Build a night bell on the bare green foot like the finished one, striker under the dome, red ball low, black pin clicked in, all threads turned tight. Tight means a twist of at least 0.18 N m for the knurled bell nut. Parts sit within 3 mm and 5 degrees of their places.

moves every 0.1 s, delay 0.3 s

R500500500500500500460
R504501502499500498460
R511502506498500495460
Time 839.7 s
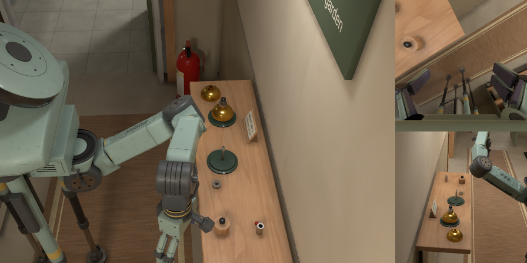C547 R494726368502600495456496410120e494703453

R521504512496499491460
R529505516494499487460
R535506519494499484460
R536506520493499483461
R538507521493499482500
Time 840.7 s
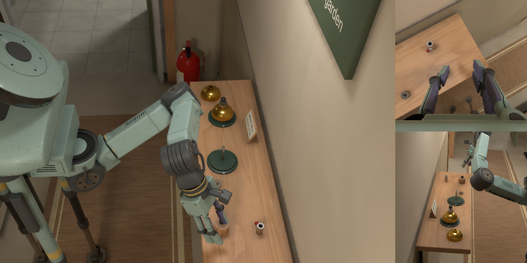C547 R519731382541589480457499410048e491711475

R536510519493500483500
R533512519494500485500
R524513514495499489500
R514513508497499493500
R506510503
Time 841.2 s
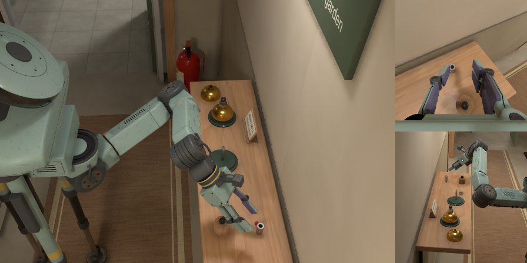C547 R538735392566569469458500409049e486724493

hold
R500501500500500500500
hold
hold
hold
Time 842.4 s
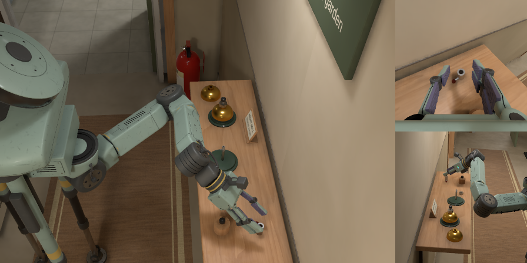C547 R545744395572562468459500409048e484734499

R501507500
hold
R500500500
hold
hold
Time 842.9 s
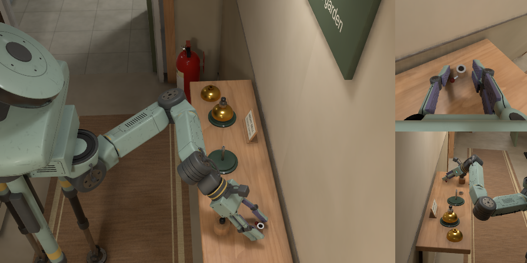C547 R546751395572562468459500409049e484738499

R500500500500500500460
R500500500500500500460
R500500500500500500460
R500500500500500500460
R500500500500500500464
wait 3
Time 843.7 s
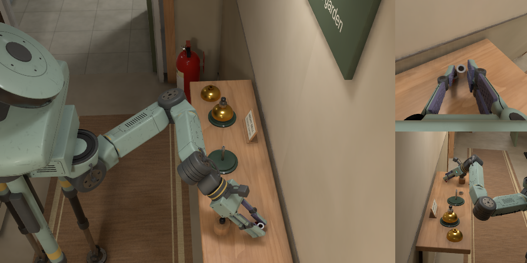C547 R546751395572562468459500409023e484738499

hold
hold
hold
hold
R500494501
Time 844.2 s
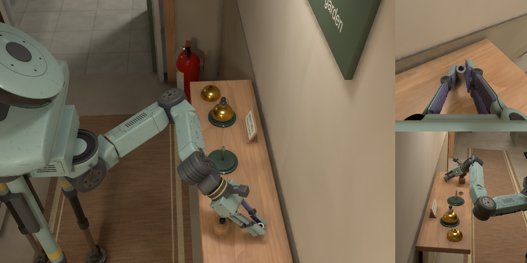C547 R546751395572562468459500409018e484738499

R499488503
R496483512500499500500
R492482521500497500500
R488482532500496500500
R486481538500495500500
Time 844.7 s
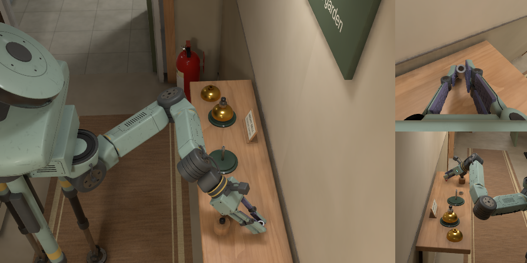C547 R546748395572562468459500409018e484737499

R485481543500495500500
R484482545500495501500
R483483547500494501500
R483483547500494500500
R483483546501494500500e470507520
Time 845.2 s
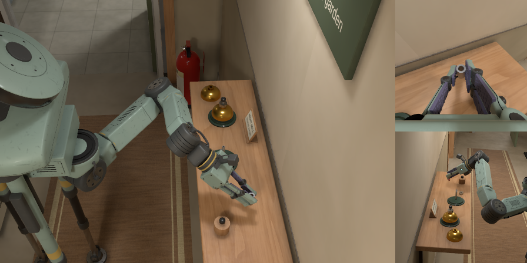C547 R539738414574562473466500406018e473735509

R483483547500494500500e468507518
R483483548500494500500e465506518
R483483547500494500500e466506516
R485485541500495500500
R488488534500496500500
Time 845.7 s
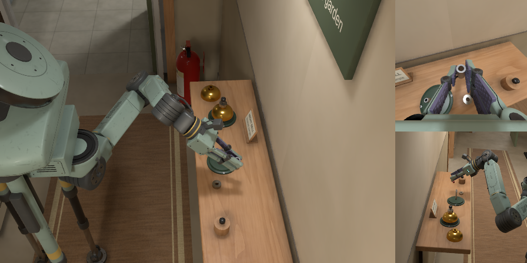C547 R529729438576562481476500403018e456737521

R492492524500497500500
R495494516501497500500
R498497508
hold
R500500500
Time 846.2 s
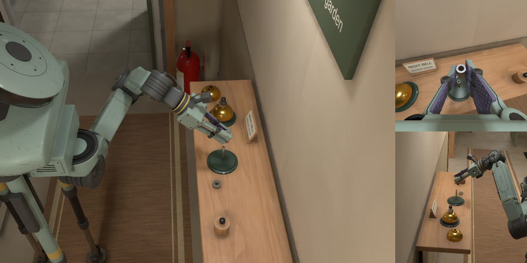C547 R523723455578561486483500402018e442741527

hold
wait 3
R499508499
R498516499
R498521499
R499522500
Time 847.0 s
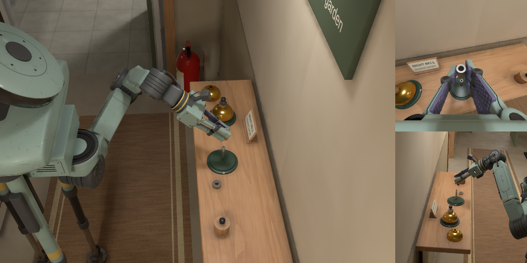C547 R522722457578562488484500401018e441740527

R500520500
R500518500
R500520500
R500524500
R500526500
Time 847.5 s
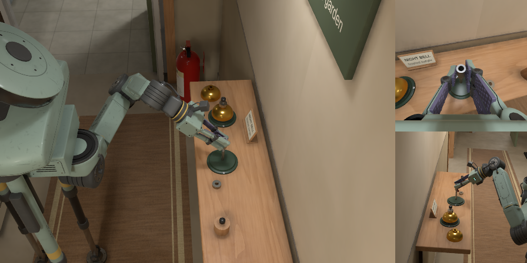C547 R522733456578561488484501401018e438747528

R499525500
R499520500
R500514500
R500507500
hold
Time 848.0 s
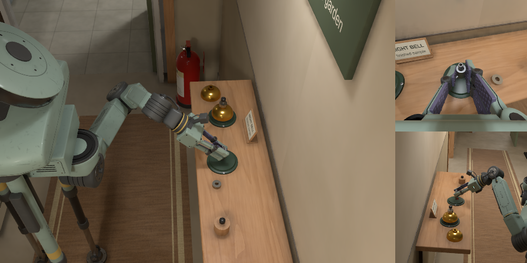C547 R522745456578561487484500401018e435757528

hold
R500501500500500501528
hold
hold
hold
hold
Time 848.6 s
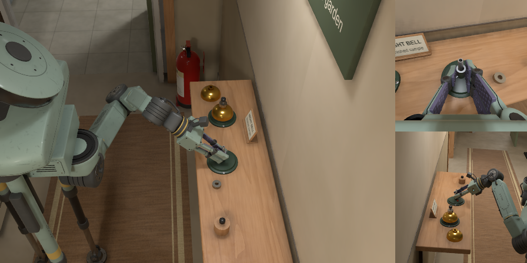C547 R522748456578561488484501401018e434760528

hold
hold
hold
R497492501
R493484503
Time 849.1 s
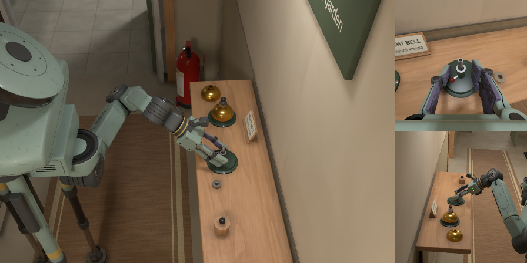C547 R522748456578562488484500401046e434759528

R488475510500500502500
R485471518501500505500
R483473530502500510500
R483480540502500513500e486483503
R484488549502500516500
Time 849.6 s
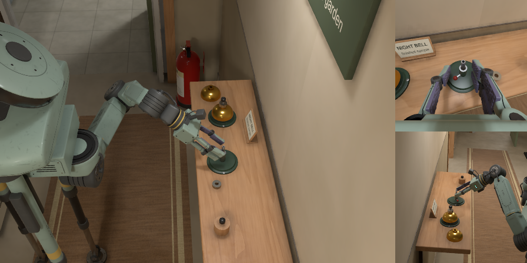C547 R518740459576563488484500401046e433756529

R486494551503500517500e472473502
R489497555504500519500e460455500
R493498556504500519500e464450496
R497499557503500519500e478451492
R501499555503500518500e493456490
